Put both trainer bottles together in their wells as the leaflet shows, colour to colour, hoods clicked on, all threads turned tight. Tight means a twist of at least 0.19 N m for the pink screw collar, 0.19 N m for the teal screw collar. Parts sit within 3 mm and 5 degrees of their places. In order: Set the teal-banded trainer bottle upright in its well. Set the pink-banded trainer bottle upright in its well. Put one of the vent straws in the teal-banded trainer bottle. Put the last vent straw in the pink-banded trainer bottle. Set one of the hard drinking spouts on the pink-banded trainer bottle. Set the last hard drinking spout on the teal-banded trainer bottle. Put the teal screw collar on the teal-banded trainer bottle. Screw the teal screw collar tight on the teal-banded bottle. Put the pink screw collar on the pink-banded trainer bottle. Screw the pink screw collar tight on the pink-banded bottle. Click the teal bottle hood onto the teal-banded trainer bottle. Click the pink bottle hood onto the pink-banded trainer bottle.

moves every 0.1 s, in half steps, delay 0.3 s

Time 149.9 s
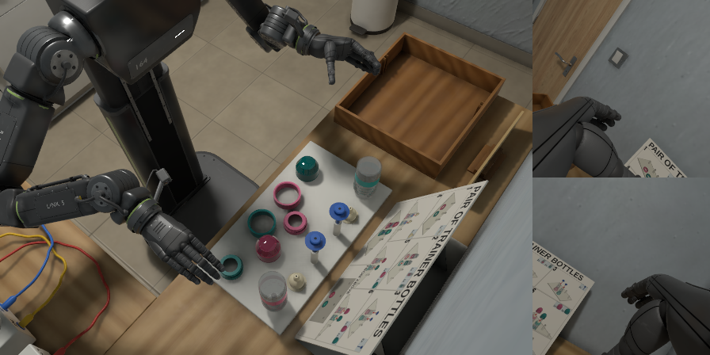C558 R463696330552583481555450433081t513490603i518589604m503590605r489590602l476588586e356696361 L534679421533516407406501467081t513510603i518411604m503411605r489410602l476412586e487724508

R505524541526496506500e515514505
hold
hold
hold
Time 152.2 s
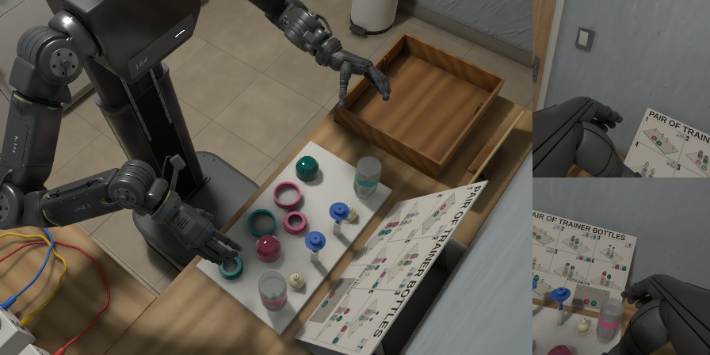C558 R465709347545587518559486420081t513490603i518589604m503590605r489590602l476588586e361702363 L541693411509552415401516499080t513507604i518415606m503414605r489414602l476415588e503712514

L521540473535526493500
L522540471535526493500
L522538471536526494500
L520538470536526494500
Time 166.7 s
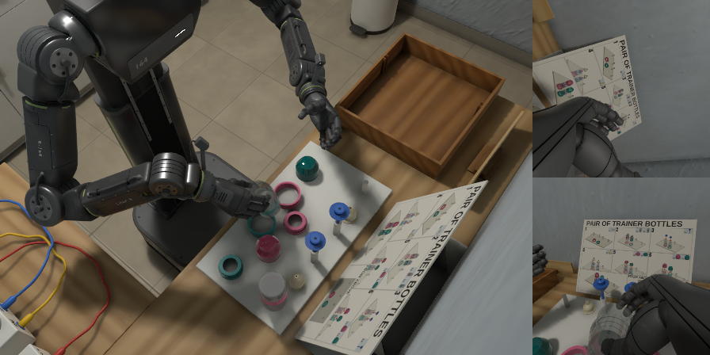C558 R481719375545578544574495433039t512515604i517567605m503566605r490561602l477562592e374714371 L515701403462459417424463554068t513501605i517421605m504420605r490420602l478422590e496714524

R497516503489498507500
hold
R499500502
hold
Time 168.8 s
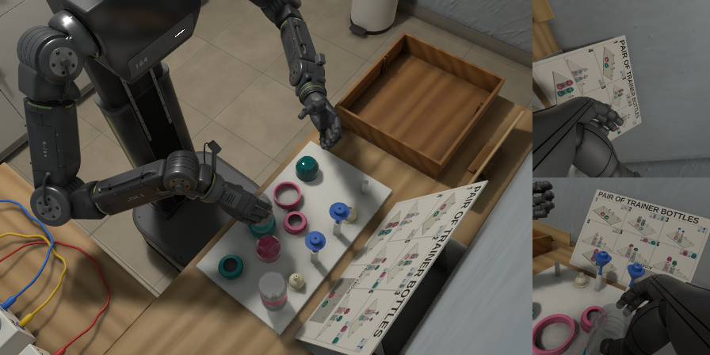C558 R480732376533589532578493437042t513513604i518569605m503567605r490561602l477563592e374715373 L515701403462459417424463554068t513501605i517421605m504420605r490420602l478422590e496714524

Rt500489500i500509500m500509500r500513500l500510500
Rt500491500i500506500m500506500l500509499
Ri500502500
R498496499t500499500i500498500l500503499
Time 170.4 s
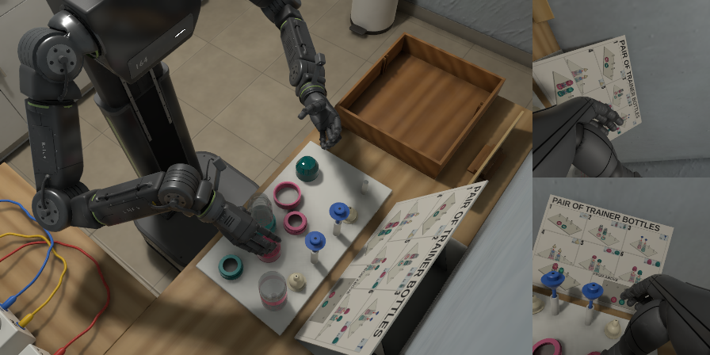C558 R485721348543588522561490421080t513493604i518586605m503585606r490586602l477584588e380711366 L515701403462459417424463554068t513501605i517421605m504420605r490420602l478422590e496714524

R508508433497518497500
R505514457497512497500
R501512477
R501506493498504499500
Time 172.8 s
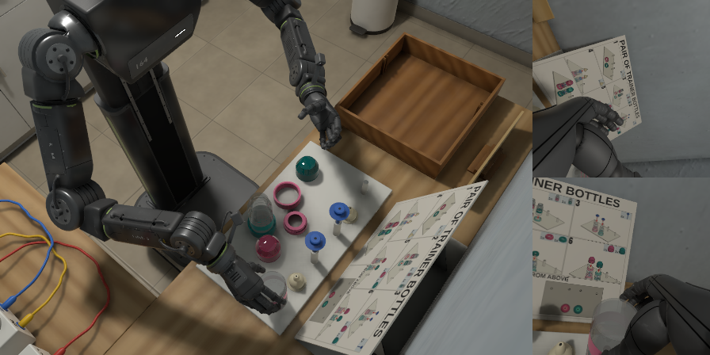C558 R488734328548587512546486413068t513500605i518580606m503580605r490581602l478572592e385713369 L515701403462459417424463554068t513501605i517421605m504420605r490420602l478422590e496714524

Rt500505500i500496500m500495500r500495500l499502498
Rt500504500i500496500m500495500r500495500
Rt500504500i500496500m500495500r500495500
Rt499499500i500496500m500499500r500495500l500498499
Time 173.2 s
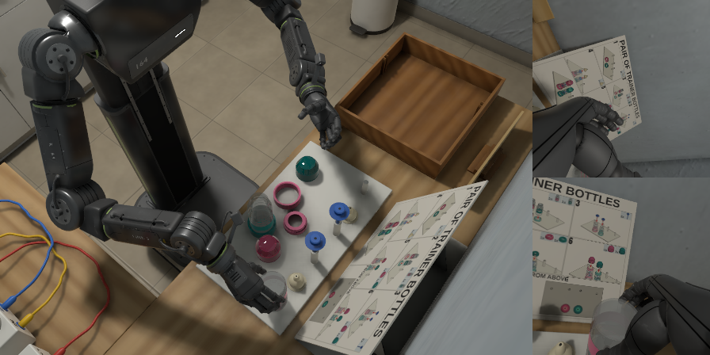C558 R488734328548587512546486413058t513504605i518576606m503574605r490576602l477568593e385713369 L515701403462459417424463554068t513501605i517421605m504420605r490420602l478422590e496714524

Rt500509500m500498500l501500500
Rt501521498i500492500m500496499
R499496502t502530495i500488500m500493499l500501500
R499474502i500487499
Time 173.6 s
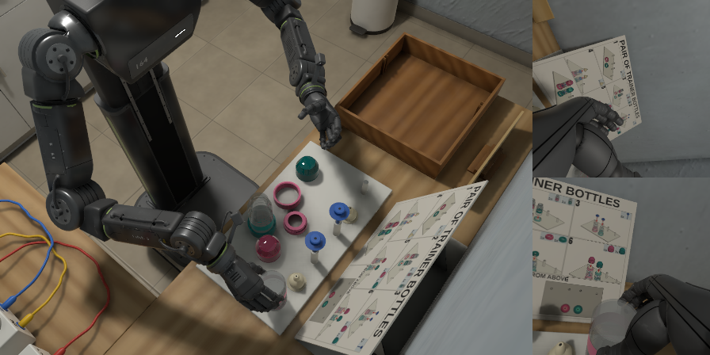C558 R488734328548587512546486413054t513505605i518573605m503572606r490569602l477569591e385713369 L515701403462459417424463554068t513501605i517421605m504420605r490420602l478422590e496714524

R499450502i499483498m501489498r500498500l499498500 L498500499503500500500
R497424503501500498500r500497500e502478476
R498414509505500494500
R497420516512500489500t502527494
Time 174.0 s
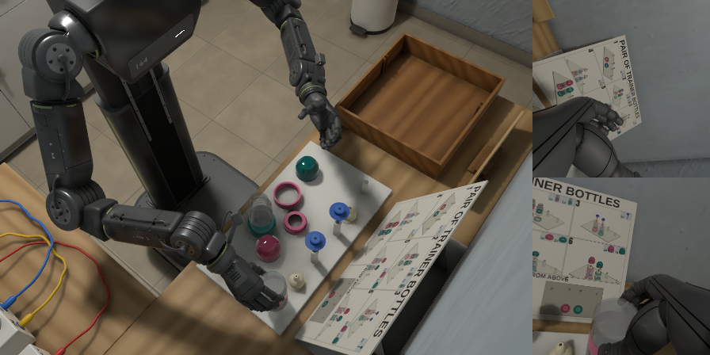C558 R488732328548587512546486413051t513510605i518574605m503573606r490569602l477570592e385712368 L515701403462459417424463554068t513501605i517421605m504420605r490420602l478422590e495714524

R498436524519500484500
R498456533527500478500
R497472540531500474500
R499482544533500470500
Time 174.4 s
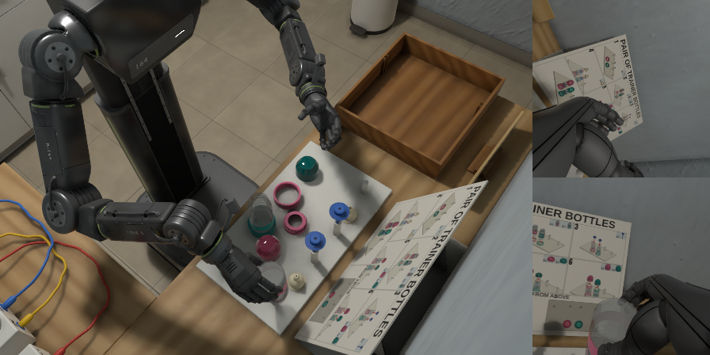C558 R487719330551585515546488412051t513509605i518573605m503572605r490566602l477568592e385710365 L515701403462460417424462553068t513501605i517421605m504420605r490420602l478422590e495715523

R498484546534500469500
R498486546536500470500
R498486546536500470500
R499488547536500470500
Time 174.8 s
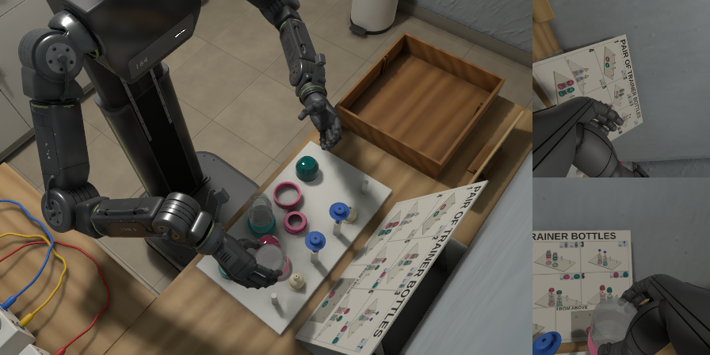C558 R488714337563572529545497411051t513509605i518573605m503572605r490566602l477568592e383713368 L515701403462460417424462553068t513501605i517421605m504420605r490420602l478422590e495715523

R499488547534500469500
R499486547534500469500
R499486547534500469500
R501486548534500469500
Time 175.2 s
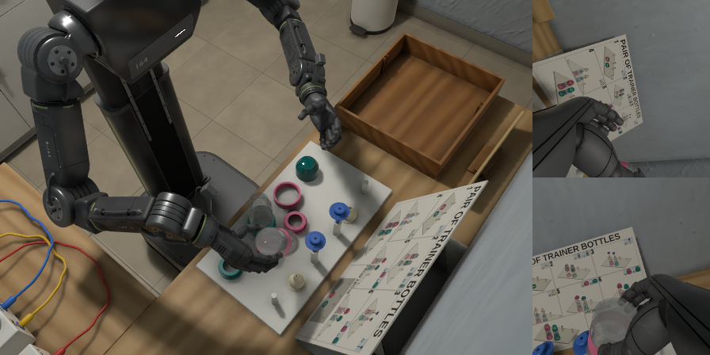C558 R488711345574552542545508411051t513509605i518573605m503572605r490566602l477568592e380717375 L515701403462460417424462553068t513501605i517421605m504420605r490420602l478422590e495715523

R501488548536500470500
R501488548536500470500
R499488547536500470500
R499488547534500469500
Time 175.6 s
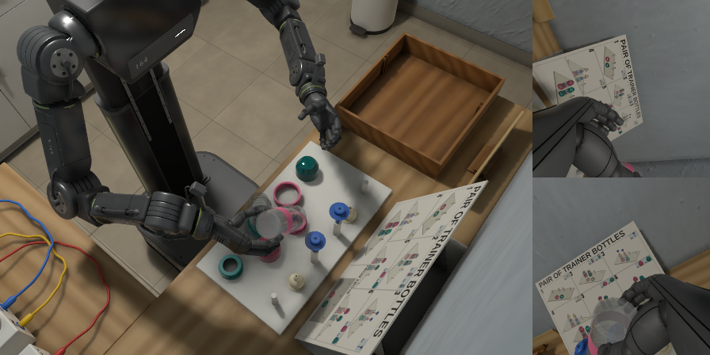C558 R489708354582525551547519414051t513509605i518573605m503572605r490566602l477568592e379722383 L515701403462460417424462553068t513501605i517421605m504420605r490420602l478422590e495715523

R501488548534500469500
R502488549534500469500
R502488549536500470500
R501488548536500470500
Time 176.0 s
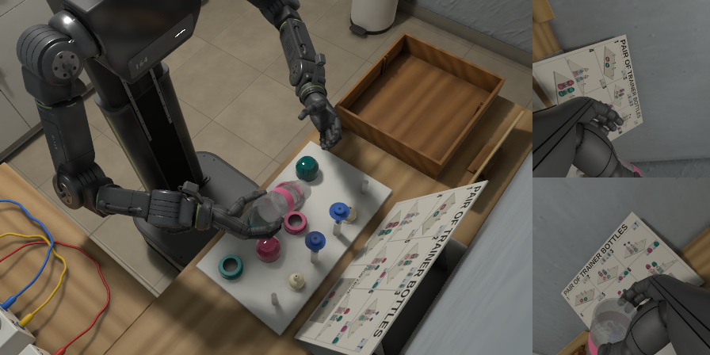C558 R489705361584502554551527418051t513509605i518573605m503572605r490566602l477568592e378726392 L515701403462460417424462553068t513501605i517421605m504420605r490420602l478422590e495715523

R501488545533500470500
R500490540529500475500
R500490534524500478500
R500494521
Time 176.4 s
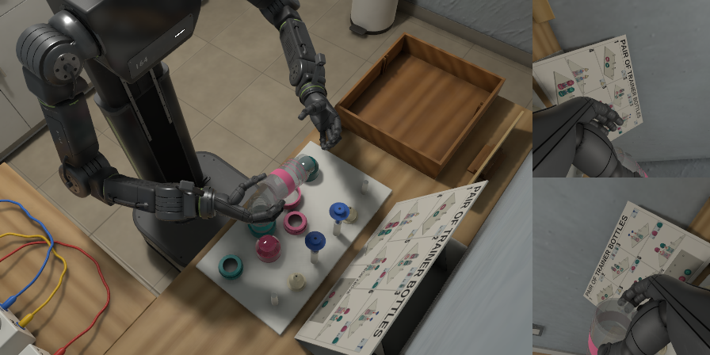C558 R490702370582473551557535426051t513509605i518573605m503572605r490566602l477568592e378729402 L515701403462460417424462553068t513501605i517421605m504420605r490420602l478422590e495715523

R500496513508500494500
hold
hold
hold
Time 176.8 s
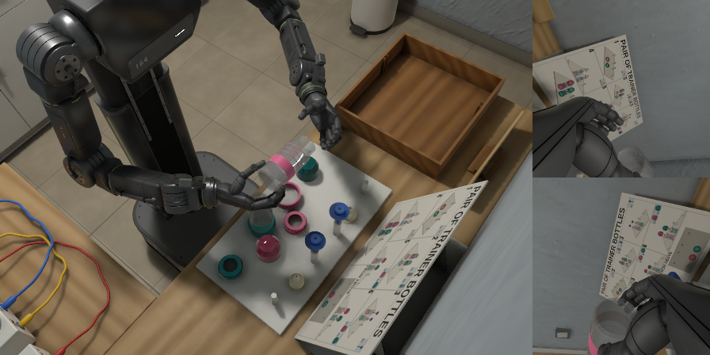C558 R490701374579461547560537429051t513509605i518573605m503572605r490566602l477568592e378730407 L515701403462460417424462553068t513501605i517421605m504420605r490420602l478422590e495715523

L489498491497502500500
L481498479497504500500
L472500465
L466500460499504502500
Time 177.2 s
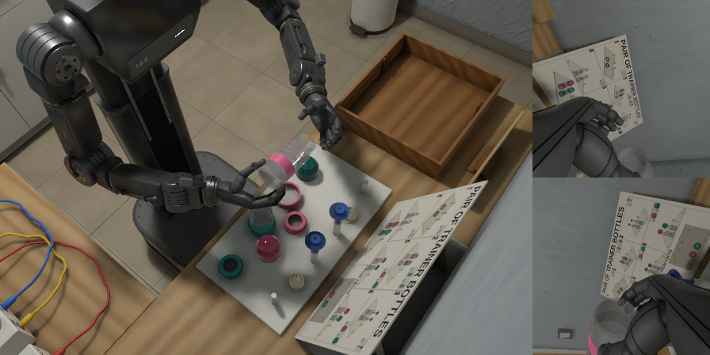C558 R490701374579460547560538430051t513509605i518573605m503572605r490566602l477568592e378730407 L514701402461459417424463554068t513501605i517421605m504420605r490420602l478422590e495715523

L467498464
L474498472
L485498484
hold
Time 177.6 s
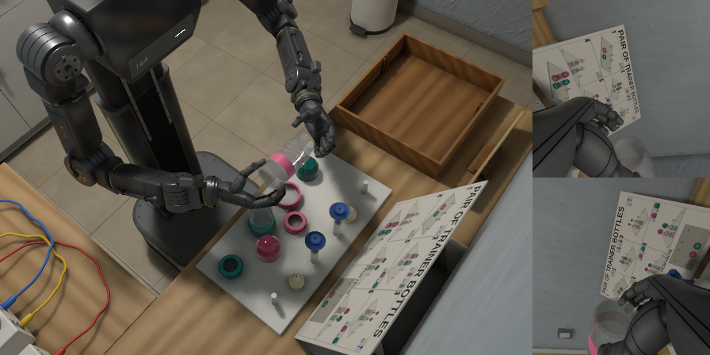C558 R490701374579460547560538430051t513509605i518573605m503572605r490566602l477568592e378730407 L509701396460458418426462556068t513501605i517421605m504420605r490420602l478422590e491720517

hold
Lt500499499i500504500m500503500r500503500l499503501
Lt500497499i500507500m500505500r500505500l499505501
Lt500496499m500505500r500505500l499505501
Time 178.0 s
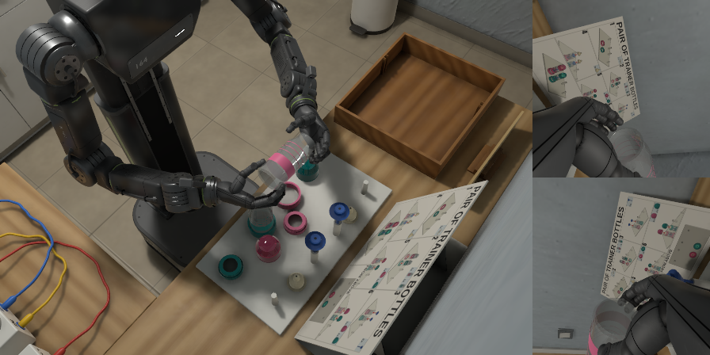C558 R490701374579460547560538430051t513509605i518573605m503572605r490566602l477568592e378730407 L508701394460458418426462556068t513501605i517421605m504420605r490420602l478422590e489722514

Lt500494500i500506500m500505500r500505500l500503500
Lt500493500i500506500m500505500r500505500l500500499
Lt500493500i500506500m500505500r500505500l500499499
Lt500494500i500506500m500505500r500505500l499498498
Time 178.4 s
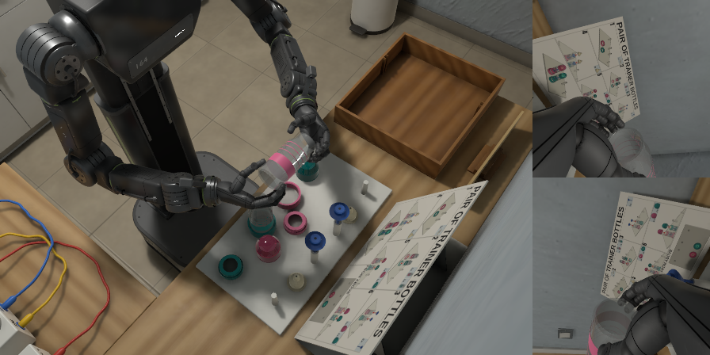C558 R490701374579460547560538430051t513509605i518573605m503572605r490566602l477568592e378730407 L508701395460458418426462556056t513496604i517429605m504426605r490426602l478431593e489722514

Lt500495500i501500500m500505500r500505500
Lt500495500i500499500m500505500r500505500l499497499
Lt500495500m500505500r500505500l499494499
Lt500500501m499500500r500505500
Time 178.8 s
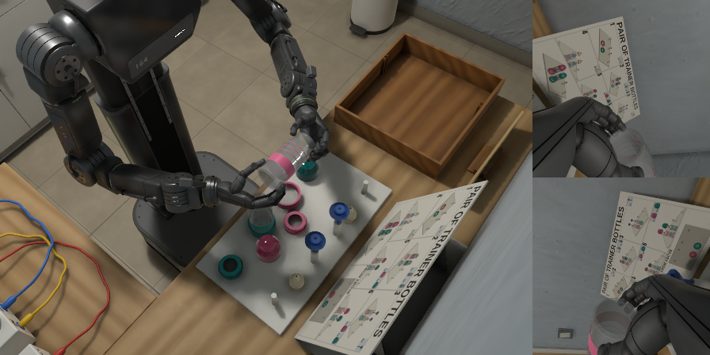C558 R490701374579460547560538430051t513509605i517573605m503572605r490566602l477568592e378730407 L508701395460458418426462556045t513489604i517433605m504432605r490431602l477431592e489722514

Lt500491499i500506500m500502499l500499500
Lt501481496i500511499m500505499
Lt502473493i500515498m500508498l501502500
Rt500521497i500488500m500492499
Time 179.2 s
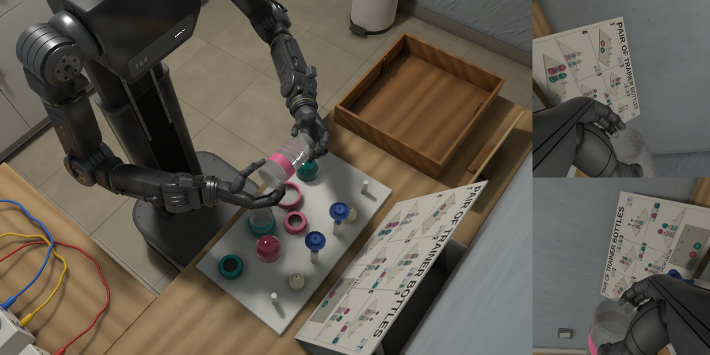C558 R490701374579460547560538430051t513509605i517573605m503572605r490566602l477568592e378730407 L508701395460458418426462556042t513487604i518432605m503433605r490437602l476426592e489722514

Rt500507500i500496500m500497500 Lt502475493i499517497m501511498r500502500l500501500
Rt500499500i500501500m500501500r500501500l500501500 Lt502479495i499515498m501510498l500501500
Rt500499500i500501500m500501500r500502500l500502500 Lt501483497i499512499m501508499
Rt500499500i500502500m500502500r500503500l500503500
Rt500498500i500502500m500502500r500503500l500503500
Rt500494500i500505500m500506500r500507500l500506500 Lt501482496
Rt500488500i500510500m500510500r500514500l500510498
Rt500491500i500507500
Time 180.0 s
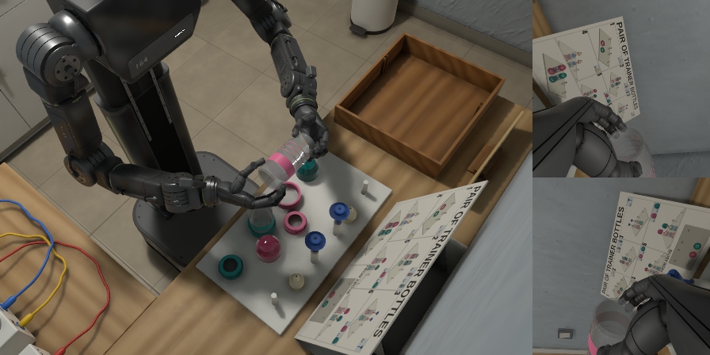C558 R490701374579460547560538430056t513507605i518576605m503574605r490568602l477571592e378730407 L508701395460458418426462556040t513486605i518433606m503434605r490440602l477429592e489722514

Ri500502500m500504500l500506497
R494500498i500497500m500499500
R482498484l500502499 L502498507
R468498467497500500500 L505500512503500497500
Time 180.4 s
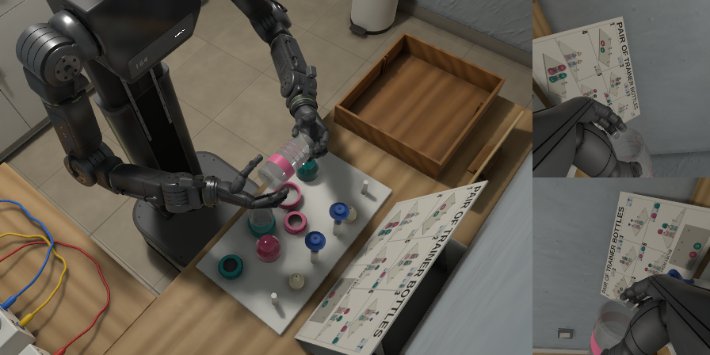C558 R490701374579460547560538430075t513496605i518585605m503583605r490581602l476580590e378730407 L508701395460458418426462556040t513486604i518433606m503434605r490440602l477429592e489722514

R455498454493498505500 L508500515505502491500
R452500448488498508500t499500500 L505500515509506484500
R455500454481498513500 L499498510514508475500
R463502463474498518500 L493500508519510469500e547466516
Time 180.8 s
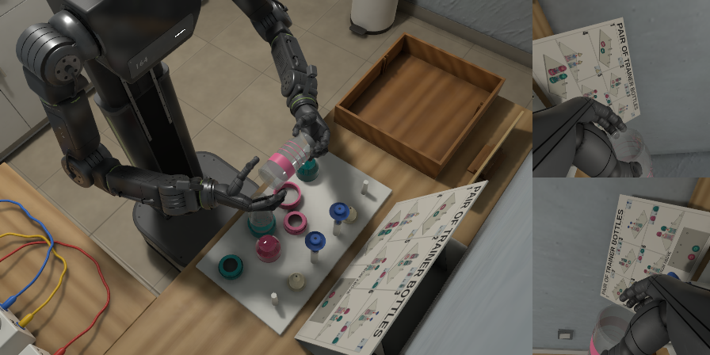C558 R486701370579462547560537429073t513496605i518582605m503582605r490582602l477581589e375729403 L509701396459460418425463555040t513486604i518433606m503434605r490440602l477429592e490720516

R471502472469498524500 L489498504523512464500e545468509
R476502479465498525500 L487500502524512463500e544466506
R479502482464498527500 L487498500524514460500e541466501
R479502482464498527500 L486500501524514460500e538468498
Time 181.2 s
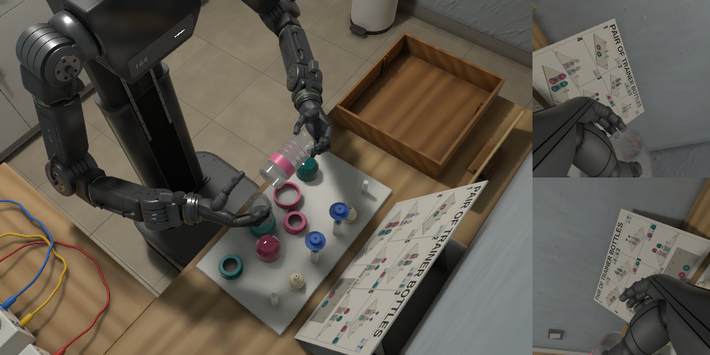C558 R479702363582476553558533425073t512496605i518582605m503582605r490582602l477581589e368726395 L508702397449476417423470556040t513486604i518433606m503434605r490440602l477429592e498715519

R479502482464498527500 L484500500524514460500e537468497
R480502483464496527500 L484500500524512460500
R480502483464496527500 L484498500524512460500
R480502483464496527500 L484498500524512460500
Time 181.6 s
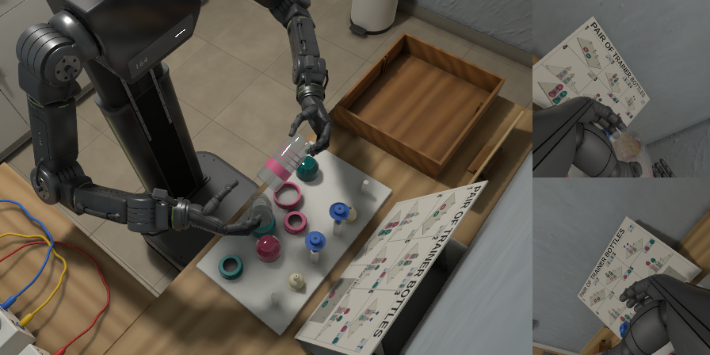C558 R476703359583501556554526420073t512496605i518582605m503582605r490582602l477581589e364722388 L506703397440501420422480559040t513486604i518433606m503434605r490440602l477429592e504710519

R480502483464498527500 L484498500525514461500
R482504484464498527500 L483498498525514461500
R480504486465498528500 L484500500525514461500
R480504486465496528500 L483498498523514461500
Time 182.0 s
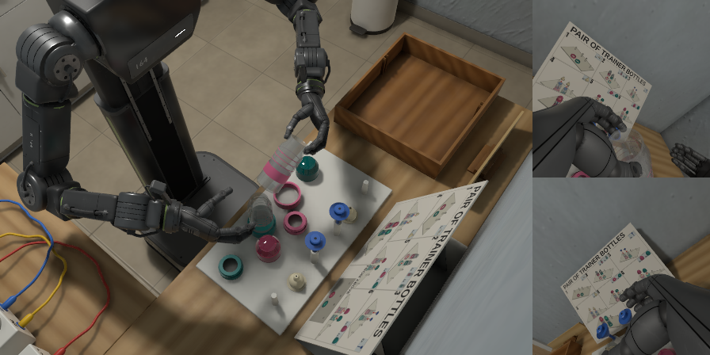C558 R473704357580523555552518417073t512496605i518582605m503582605r490582602l477581589e361717381 L504704397438523425422489562040t513486604i518433606m503434605r490440602l477429592e509705517

R480502486464496527500 L483500498523512461500
R482502484465496525500 L483498498524512460500
R482504484464498527500 L480500499524512460500
R483504486464498527500 L483502498524514460500
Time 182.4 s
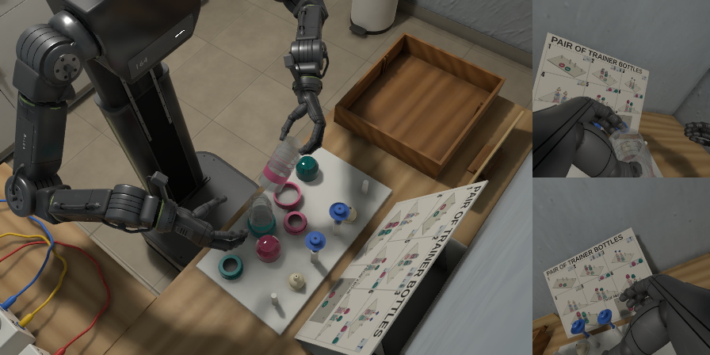C558 R470706354573547549552508415073t512496605i518582605m503582605r490582602l477581589e359712375 L501705397440548436426497567040t513486604i518433606m503434605r490440602l477429592e514701513

R482504487464498527500 L483514498524514460500
R482504487465496525500 L486530498524514463500
R482504487467496527500 L487556500523512464500
R484504489467496527500 L490574499520510467500e498506477
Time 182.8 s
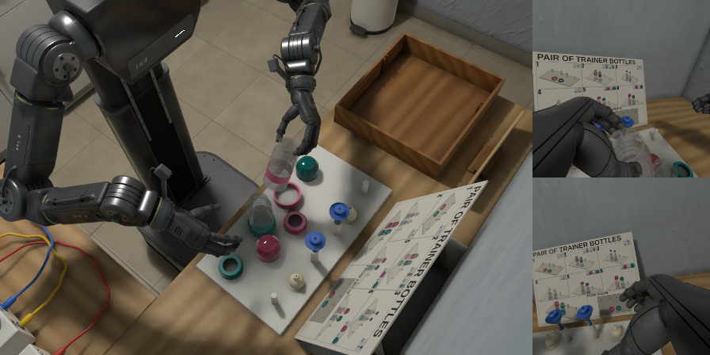C558 R467708350564567538552498415073t512496605i518582605m503582605r490582602l477581589e358707370 L498706396450569448431504572040t513486604i518433606m503434605r490440602l477429592e517698507

R487504491471498522500 L493578499516508475500
R488502492474498518500 L497568500511506481500
R493502496485500511500 L499542502
R496498499492500506500 L497520503
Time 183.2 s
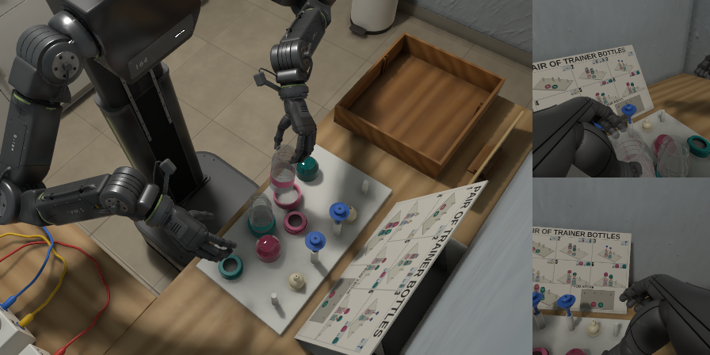C558 R463709347550584522555489417073t512496605i518582605m503582605r490583602l477581589e358703366 L497718396464585462438508578040t513486604i518433606m503433605r490440602l477429592e517699503

hold
hold
hold
hold
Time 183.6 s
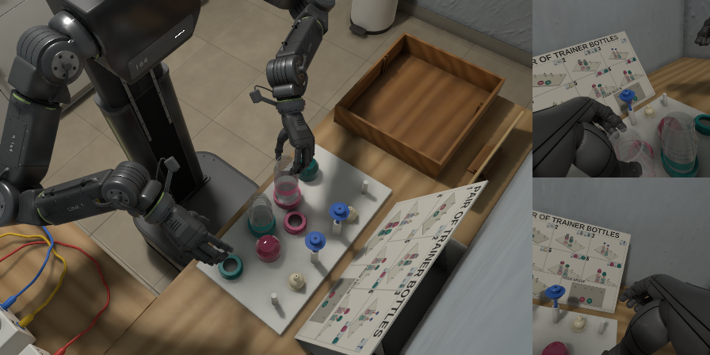C558 R462710346546587516556486418073t512496605i518582605m503582605r490582602l477581589e358702365 L497723396467588465439509579040t513486604i518433606m503433605r490440602l477429592e516700503

Ri499501500m500495499r500499500
Rt500497500i497504500m500477493r500484498l501495502
Rt500495499i496506499m501460476r501460485l503471501
Rt500494499i496505499m502462462r502454464l506453484
Rr501468459l505459465
Rr501488471l503479462
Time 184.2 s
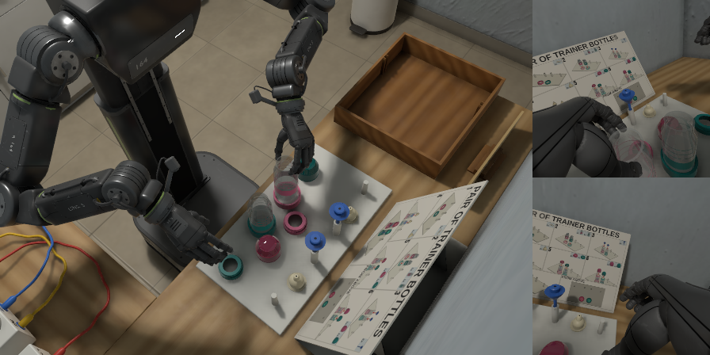C558 R462710346546587516556486419069t512494605i516585605m503568602r490573602l477579590e358702365 L497723396467588465439509579040t513486604i518433606m503433605r490440602l477429592e516700503

Rm501499492
Rl500501490
Rm500500497r500500498
Rl500501497
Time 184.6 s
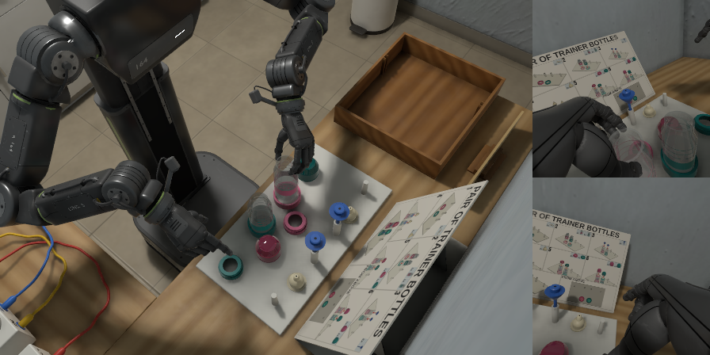C558 R462710346546587516556486418059t512490603i513587605m505537566r491533560l482532557e358702365 L497723396467588465439509579040t513486604i518433606m503433605r490440602l477429592e516700503

Rr500500498l500500499
Rl500500499
Rr500500499
hold
Rr500501499
L500500503
L499502502501500498500
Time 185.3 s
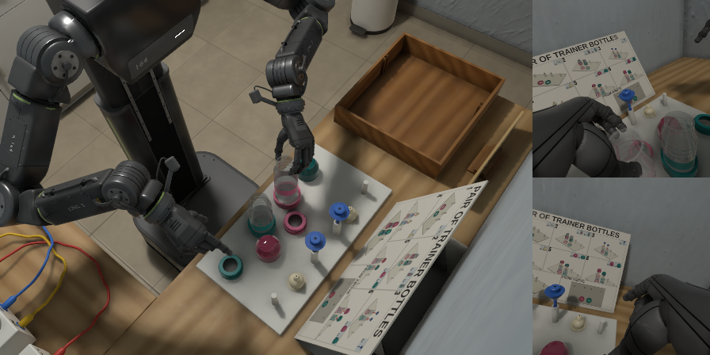C558 R462710346546587516556486418060t512490603i513587604m505537563r491533556l482533550e358702365 L497723396467588465439509579040t513486604i518433606m503433605r490440602l477429592e516700503

Rr500500499 L500508500503500500500
Rr500500499 L500516500504500498500
L500524500
L499530502
L499534502
L497532503
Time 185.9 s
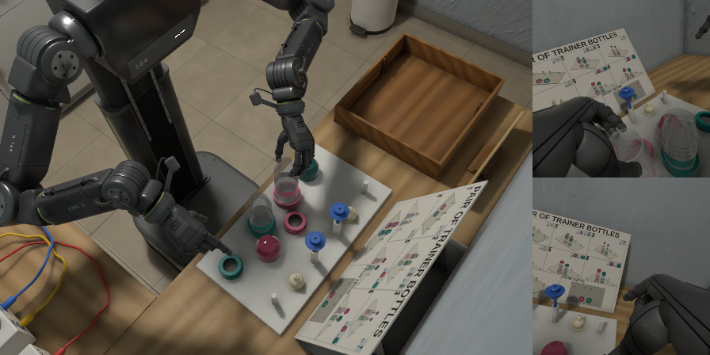C558 R462710346546587516556486418060t512490603i513587604m505537563r491533556l482533550e358702365 L497726396468589467440508579040t513486604i518433606m503433605r490440602l477429592e516701502

L499526502t501488498i499508499m501505499
L500514503500500500500t500497500i500502500m500501500
Lt500501500i500499500m500499500r500499500l500499500
Lt499501500i500498500m500498500r500498500l500498500
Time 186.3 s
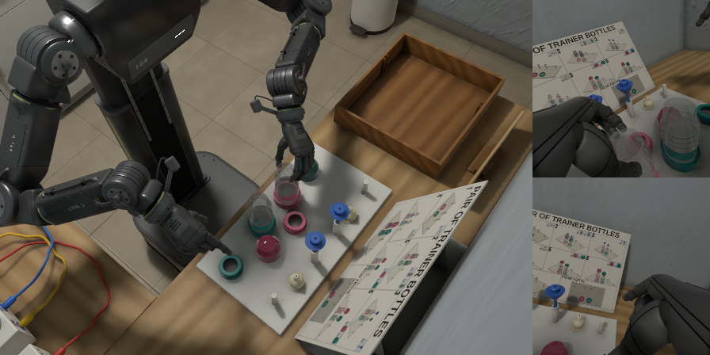C558 R462710346546587516556486419060t512490603i513587604m505537563r491533556l482533550e358702365 L497732396468589467440508579040t513486605i518433606m504433605r490440602l477429592e514703503

R500500503 Lt499502500i500498500m500498500r500497500l500497500
Lt500502500i500498500m500497500r500497500
Lt500508500i500494500m500494500r500491500l500494498
Lt500509500i500493500m500493500r500487500l500494498
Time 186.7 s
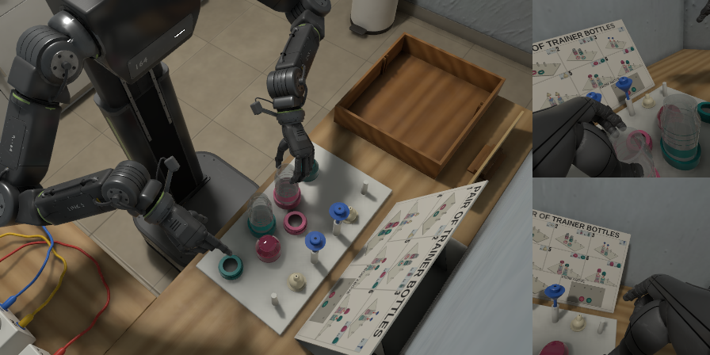C558 R462710346546587516556486418060t512490603i513587604m505537563r491533556l482533550e358702365 L497732396468589467440508579045t513488605i518431606m504431605r490437602l477426592e514703503

Li500495500l500496498
Ll500499500
R506500502t501508501i500496501 L500494503t500501500l500502501
R529504506503498500500t501514501i500490501 L503476508500498500500l500502501
